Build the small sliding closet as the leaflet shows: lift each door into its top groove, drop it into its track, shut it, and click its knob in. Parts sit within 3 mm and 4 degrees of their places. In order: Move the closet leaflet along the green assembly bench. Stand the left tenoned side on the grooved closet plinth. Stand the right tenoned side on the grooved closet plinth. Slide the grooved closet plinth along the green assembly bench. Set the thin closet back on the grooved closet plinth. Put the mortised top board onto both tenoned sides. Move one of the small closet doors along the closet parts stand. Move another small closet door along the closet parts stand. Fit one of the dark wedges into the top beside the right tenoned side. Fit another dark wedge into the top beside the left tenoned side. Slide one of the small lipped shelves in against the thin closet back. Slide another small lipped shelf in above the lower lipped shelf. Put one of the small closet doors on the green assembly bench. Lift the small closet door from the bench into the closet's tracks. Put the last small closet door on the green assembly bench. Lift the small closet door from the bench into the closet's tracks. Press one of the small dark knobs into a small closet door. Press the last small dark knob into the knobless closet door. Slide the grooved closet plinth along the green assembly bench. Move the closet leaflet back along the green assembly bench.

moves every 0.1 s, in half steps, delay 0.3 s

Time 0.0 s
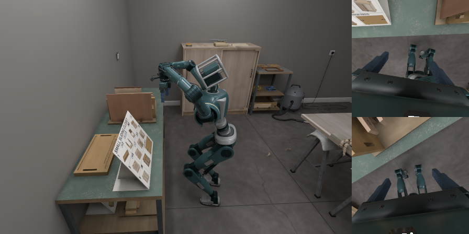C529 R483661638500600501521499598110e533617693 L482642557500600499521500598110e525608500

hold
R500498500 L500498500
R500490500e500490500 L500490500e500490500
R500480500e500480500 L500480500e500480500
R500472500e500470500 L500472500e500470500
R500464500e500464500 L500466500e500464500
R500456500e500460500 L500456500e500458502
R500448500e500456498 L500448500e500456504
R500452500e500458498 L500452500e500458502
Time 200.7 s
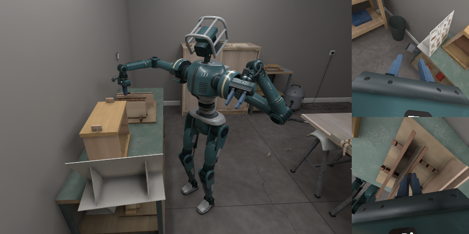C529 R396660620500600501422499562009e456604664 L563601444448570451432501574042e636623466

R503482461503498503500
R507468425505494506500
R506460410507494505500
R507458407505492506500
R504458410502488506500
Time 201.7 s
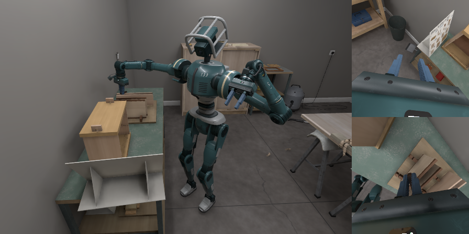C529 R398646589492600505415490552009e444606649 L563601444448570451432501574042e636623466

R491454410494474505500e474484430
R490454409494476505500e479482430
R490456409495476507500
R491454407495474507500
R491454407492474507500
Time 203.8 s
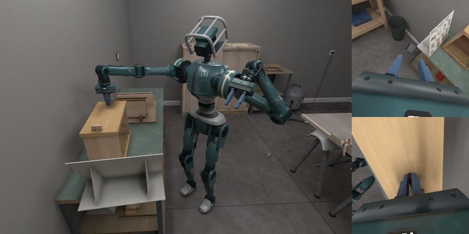C529 R393638527500600501401500488009e434601587 L563601444448570451432501574042e636623466

E437500
E416500
E414500
E435500
hold
hold
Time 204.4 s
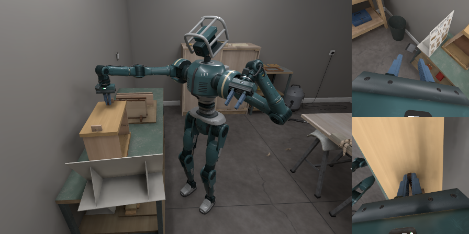C529 R393638527500600501401500489009e434601587 L563601444448570451432501574042e636623466

hold
hold
hold
hold
R499502502
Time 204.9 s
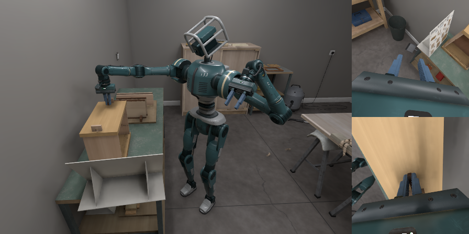C529 R393638527500600501401500489009e434601587 L563601444448570451432501574042e636623466

R498508505
R494514508
R493516510
R494514508
R496508505
R498504504
R499502502
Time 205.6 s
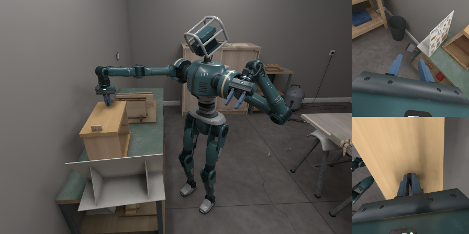C529 R392641529500600501401500489009e433603589 L563601444448570451432501574042e636623466

hold
hold
R500500504
R500500509
R500500511e497492512
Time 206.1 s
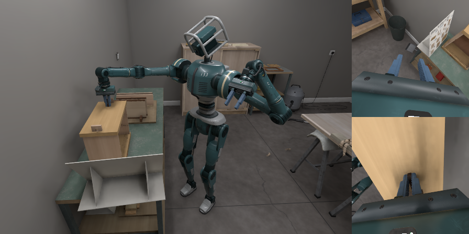C529 R391642529500600501401500489009e433603589 L563601444448570451432501574042e636623466

R499498508e500494511
R498498505
hold
hold
hold
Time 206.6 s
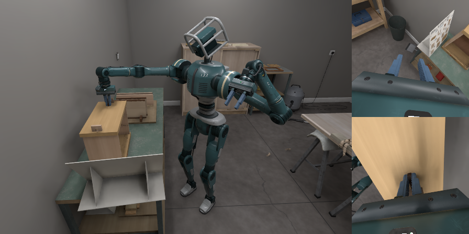C529 R391642531500600501401500488009e433603592 L563602444448570451432501574042e636623466

R500502509
R498504519
R497504521
R497502516
R499502513
R500502511
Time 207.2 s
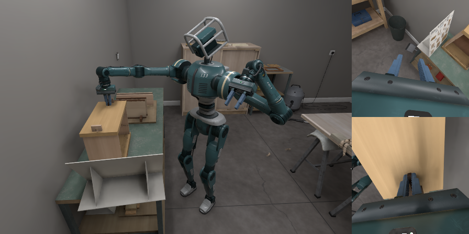C529 R391642533500600501401500488009e432603594 L563601444448570451432501574042e636623466

R499502508
hold
hold
hold
R500502500500500500517
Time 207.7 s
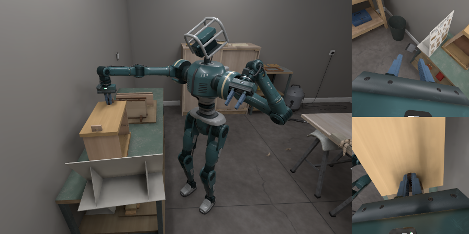C529 R391642537500600501401500488009e432604597 L563601444448570451432501574042e636623466

hold
hold
hold
R500490500
R500468500
R496440498
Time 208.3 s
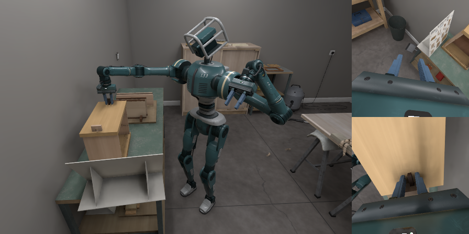C529 R391642537500600501401500489026e432604597 L563601444448570451432501574042e636623466

R492416499502502501500
R497408501505504498500
R513412501509508491500
R515434500e518444469
R503468499497496503500e504468506
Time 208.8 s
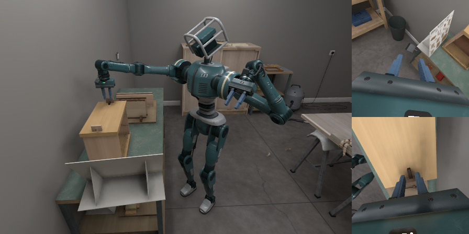C529 R390630537500600501401500489026e433598594 L563601444448570451432501574042e636623466

R495492502492492508500
R495502502493494506500
R496502498
hold
hold
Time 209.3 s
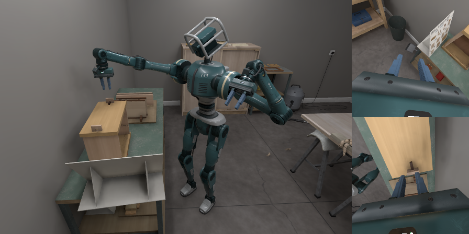C529 R391616537500600501401501489026e435588591 L563601444448570451432501574042e636623466

hold
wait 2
B499499499
B495494494
B490486488
B484479482
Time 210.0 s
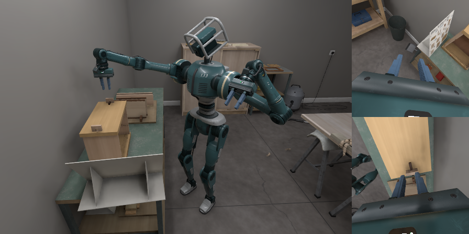C529 R391616537500600501401500489026e435588591 L563601444448570451432501574042e636623466

B480474478
B477471475
B476469473
B476469473
B478471474
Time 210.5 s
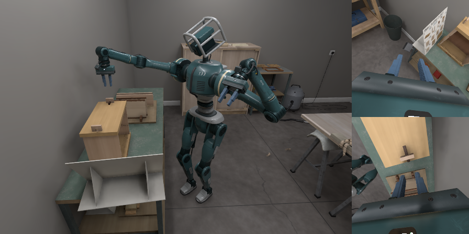C529 R388616556500600501400500494026e435588608 L555601454446570454436501577042e629623472

B481476478
R501500496 B485481483
B490487489
hold
hold
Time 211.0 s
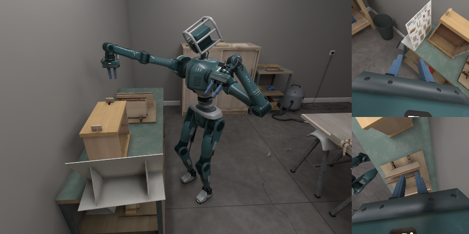C529 R386616596500600500400500504026e438588644 L541601477441570460445501583042e616623488

hold
hold
hold
hold
hold
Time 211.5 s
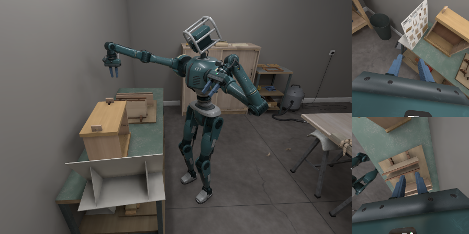C529 R386616600500600501400500506026e438588646 L540602479441570461446501584042e616623489

hold
hold
R504528532494514499510
R507558562488528499500
R507568578484532498500
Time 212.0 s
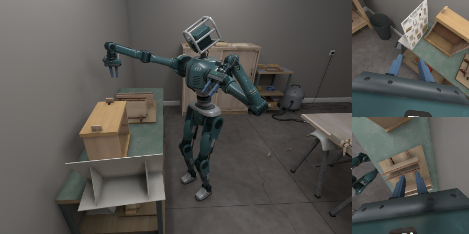C529 R386616600500600501400500506026e438588646 L540601480441570461446501584042e616623489

R508566576484532496500
R509564570484532496500
R509562572486532499500
R505560580488532499500
R502556583490532498500
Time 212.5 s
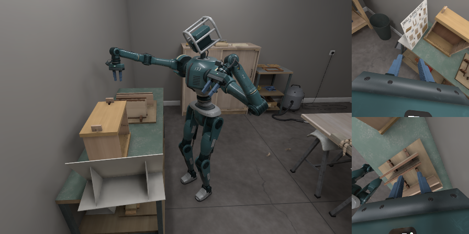C529 R387630616500600490404503528036e439600669 L540601480441570461446501584042e616623489

R502552583492532498500
R499550586494532500500
R498544588496532499500
R497542592498532500500
R495540594500532500500
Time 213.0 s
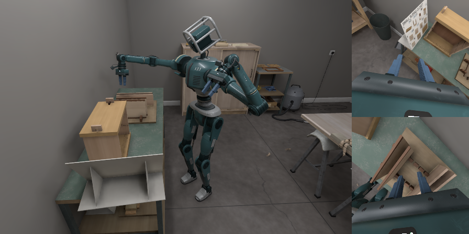C529 R389646637496598480417508555036e449608693 L540601480441570461446501584042e616623489

R495540596502534500500
R496540598502534500500
R496538596500534500500
R496538596500534500500
R496540592502532500500
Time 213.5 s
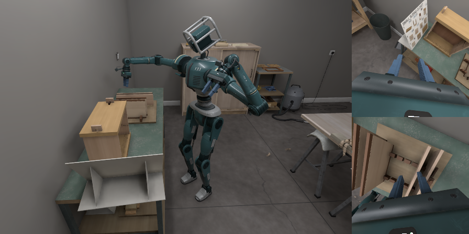C529 R388658663490598481438509578036e461608706 L540601480441570461446501584042e616623489

R497550580502532499500
R497560561501530494500
R498576541501528486500
R498590518503528480500
R499592506503526480500e456526462
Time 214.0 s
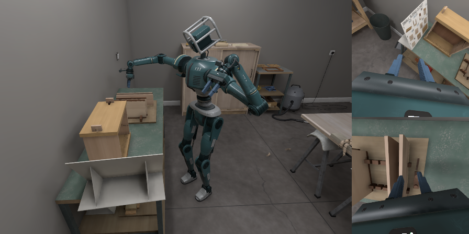C529 R387672689485598486469509595036e467607712 L540601480441570461446501584042e616623489

R499582504502522482500e459526457
R498548501502514490500e474522471
R502526500501506494500
R500508500500502498500
hold
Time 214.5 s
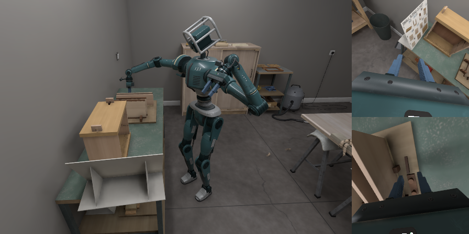C529 R386693694498599490492510599036e458613704 L540601480441570461446501584042e616623489

R500500500
hold
hold
R504518493
R509536488
R507548487
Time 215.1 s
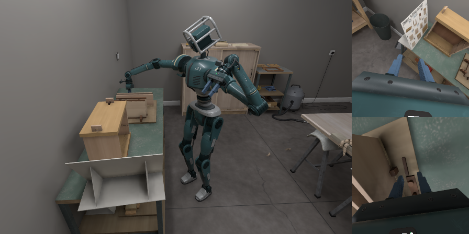C529 R386696694500600491495509599036e457615701 L540601480441570461446501584042e616623489

R502550492
R499542496
R499528498
R500514500
hold
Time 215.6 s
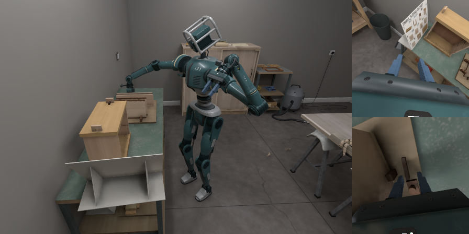C529 R388707691500600491495509599036e456619699 L540601480441570461446501584042e616623489

hold
R500498500500500500464
hold
R500500500
hold
hold
